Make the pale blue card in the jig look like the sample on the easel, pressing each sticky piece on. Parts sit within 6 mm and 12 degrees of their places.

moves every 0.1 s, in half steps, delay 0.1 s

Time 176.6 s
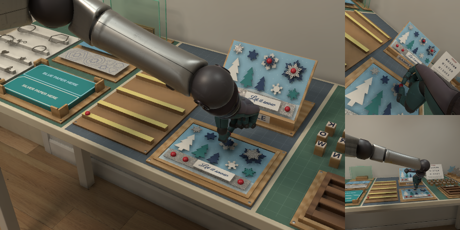C536 R530658442503600505555494584001t518534606i518557608m507545562r490543556l478542551e442583453

R498534498
R498526498
R498514500
Rt500505497i501496498
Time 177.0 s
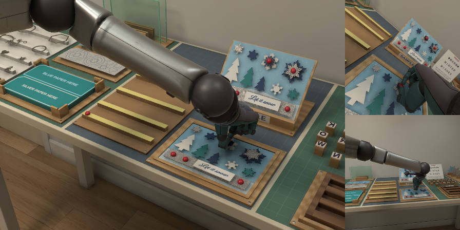C536 R530663442503600506555494583001t518534606i518557608m507545562r490543556l478542551e442585452

Rt500502499i500499499
Rt500499500i500501500
Rt500496502i499503500
Rt500494502i499505500
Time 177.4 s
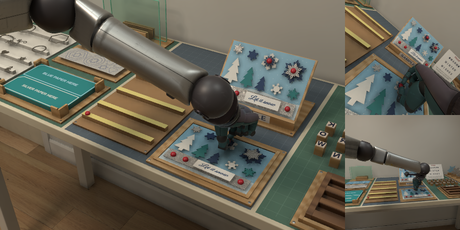C536 R530663442503600505555494584003t518533607i518558608m507545562r490543556l478542551e442585452

Rt500497500i499506500m500499505r500498504l501498503
Rm500499506r500499503l500499503
Rt500500499m500500506r500498506l500498505
R498496498498500500500m499500506r500499504l500499503
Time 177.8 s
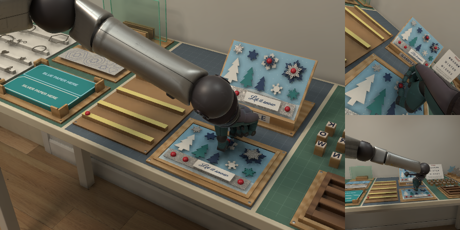C536 R530663442503600505555494584008t518530607i518564608m507544568r490541560l478540555e442585452

R498486500496500502500m499500505r500500504l500500503
R496474498491500505500m500500504r500500502l501500502
R488472485489500507500m500500502r500500502e493492509
R481480472487500509500r500500502l501500501e493498507
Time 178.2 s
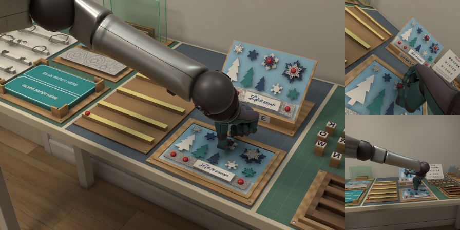C536 R530661442502600502555497584009t518530606i518564608m506544574r490541564l479540558e442584453

R481494472489500507500r500500502l500500501
R486506480
R493514489r500499501
R496516496
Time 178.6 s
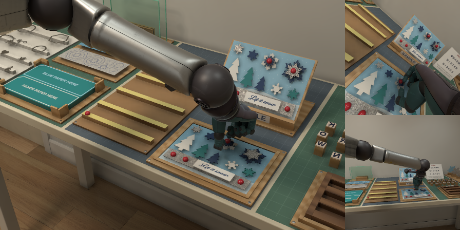C536 R528661439499600497555503584009t518530606i518564608m506543574r490541566l478539559e441585454

R498512498
hold
R496506498
hold
R496504498
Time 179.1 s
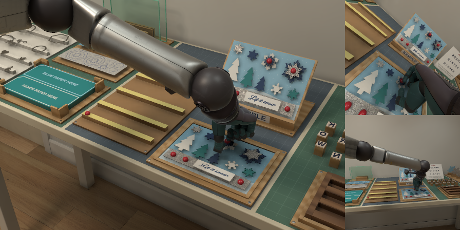C536 R528662439499600498555503584008t518530606i518564607m506543574r490540566l478539559e442585453

hold
R496502498i500501502
R496488498
R492472499
R473460507
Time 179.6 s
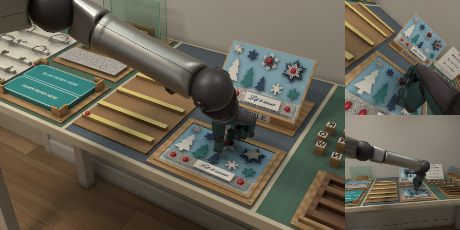C536 R528661438499600497555503584009t518530606i518564608m506543574r490540566l478539559e441584454

R448450519e461474548
R412450533502500498500i500499499e430476573
R382454546504500498500e408474587
R364464552504500498500e392472591
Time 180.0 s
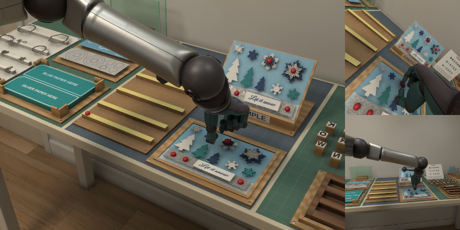C536 R520655441499600498555502584009t518530606i518564608m506543574r490540566l478539559e433580463

R355472555504500498500e384470586
R351480557504500498500e373474581
R349486556504500498500e368474572
R349490558504500498500e360480564
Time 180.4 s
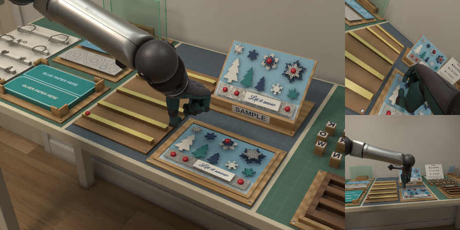C536 R502651449500600500555500584009t518530606i518564608m506543574r490540566l478539559e420577473

R349496556504500498500
R349500556504498498500
R351504557504500498500e350478534
R351510557504500498500e345482524
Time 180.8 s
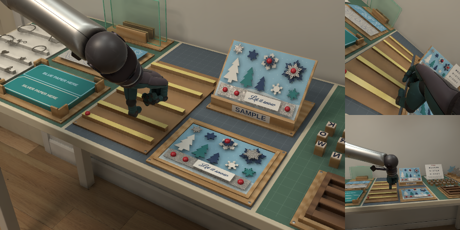C536 R479650458502600502555497583009t518530606i518564608m506543574r490540566l478539559e399574482

R353516555504500498500
R370518549
R391520539
R427516524502500500500
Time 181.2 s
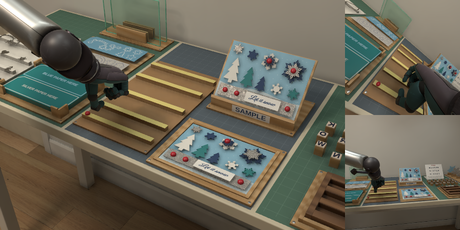C536 R455652468503600504555494583009t518530606i518564608m506543574r490540566l478539559e371570485

R456510513
hold
hold
hold
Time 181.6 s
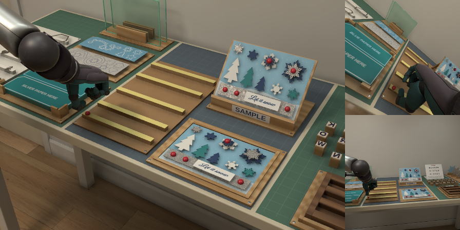C536 R448654471503600505555494583009t518530606i518564608m506543574r490540566l478539559e366569485

hold
hold
hold
R502500498
R504502498
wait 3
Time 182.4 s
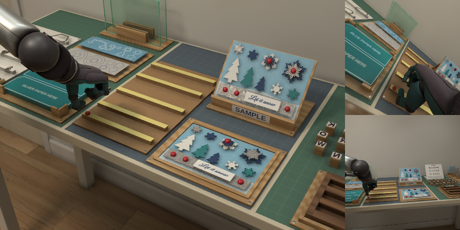C536 R448654471503600505555494583009t518530606i518564608m506543574r490540566l478539559e366569485

hold
R496524502
R492546503
R492556503
R494548501
